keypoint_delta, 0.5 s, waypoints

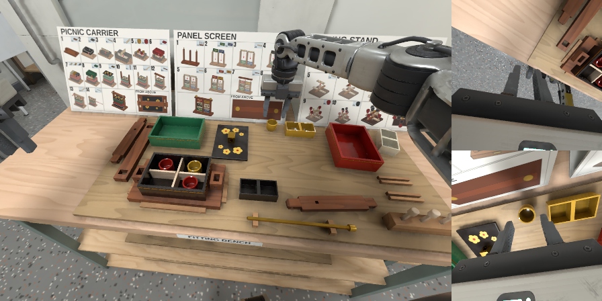R 162 367 527, 0 100 0, 99 0 -10, 49. L -395 253 255, 1 100 -1, 98 0 18, 24. Base. Head -10 46. Camera 447, 0 72 69, 100 0 0

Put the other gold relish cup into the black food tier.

R500544500500500501500500500 L500500500 B500500500 E500500
